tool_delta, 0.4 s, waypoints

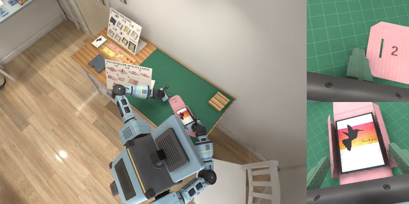R 197 1518 491, -29 71 64, 90 -1 43, 110. L 51 1563 743, 55 80 27, 43 1 -90, 0. Base. Camera 2399, -6 91 40, 100 6 0

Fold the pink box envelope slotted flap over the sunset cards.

R494500504500500500472 L500500501500500500501 B500500500
